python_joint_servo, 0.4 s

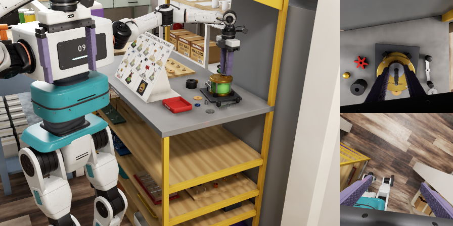R joints 130 42 -89 94 -56 115 -121, 385 -215 390, 0 0 -100, 0 -100 0, 128. L joints 53 100 -58 66 -83 89 -144, 264 730 125, 0 0 -100, 93 -36 0, 39. Torso joints 390. Base. Camera 1231 -768 727, -60 68 -43, 75 67 1
right.servo_j([2.275, 0.741, -1.545, 1.634, -0.979, 2.009, -2.106])
right.gripper.move(0.128)
left.servo_j([0.930, 1.754, -1.008, 1.144, -1.447, 1.555, -2.513])
left.gripper.move(0.039)
torso.move(0.390)
base.move(0.000, 0.000, 0.000)

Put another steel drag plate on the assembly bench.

left.servo_j([0.947, 1.734, -0.821, 1.111, -1.548, 1.733, -2.519])
left.gripper.move(0.029)
